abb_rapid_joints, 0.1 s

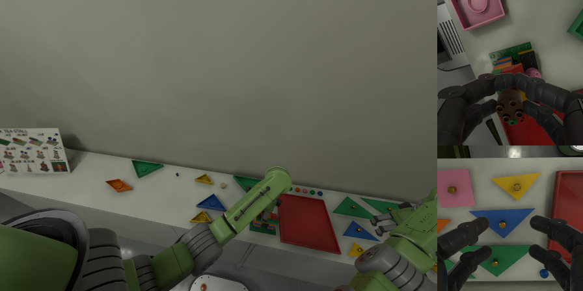R joints 50 17 54 37 129 137 -12, 417 -600 175, 1 0 -100, -1 100 0, 43, tips 19 -30 147, 18 29 146, -18 29 146, -18 -29 146. L joints -44 2 55 55 58 -147 -94, 416 -123 153, 0 2 -100, 96 -29 0, 0, tips 18 8 141, 18 -2 139, -18 -20 146, -18 20 146. Torso joints 829. Base. Camera 114 12 820, 71 13 -70, 18 -98 0
T_ROB_R: MoveAbsJ [50.3,16.8,53.5,37.0,128.8,136.7,-12.2], vmax, fine, tool0;
T_ROB_R: g_MoveTo 43.0;
T_ROB_R: Set_thumb [18.6,-29.7,146.6];
T_ROB_R: Set_index [18.4,29.3,146.2];
T_ROB_R: Set_middle [-18.4,29.2,146.3];
T_ROB_R: Set_ring [-18.4,-29.5,146.5];
T_ROB_L: MoveAbsJ [-44.1,2.0,55.1,54.6,58.4,-146.7,-94.3], vmax, fine, tool0;
T_ROB_L: g_MoveTo 0.0;
T_ROB_L: Set_thumb [17.9,8.4,141.4];
T_ROB_L: Set_index [18.4,-1.8,139.0];
T_ROB_L: Set_middle [-18.4,-20.5,145.7];
T_ROB_L: Set_ring [-18.4,20.5,145.6];
Set_torso [829.4];
Set_base [0.0,0.0,0.0];

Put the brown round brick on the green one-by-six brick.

T_ROB_R: g_MoveTo 43.5;
T_ROB_R: Set_thumb [18.6,-30.0,146.6];
T_ROB_R: Set_index [18.4,29.8,146.3];
T_ROB_R: Set_middle [-18.4,29.3,146.2];
T_ROB_R: Set_ring [-18.4,-29.5,146.4];
T_ROB_L: MoveAbsJ [-44.9,3.6,52.3,55.8,57.8,-145.6,-101.0], vmax, fine, tool0;
T_ROB_L: Set_thumb [18.0,-3.4,134.5];
T_ROB_L: Set_index [18.4,13.8,129.1];
T_ROB_L: Set_middle [-18.4,15.8,126.3];
T_ROB_L: Set_ring [-18.4,-15.7,126.2];
Set_base [0.0,-0.2,0.0];
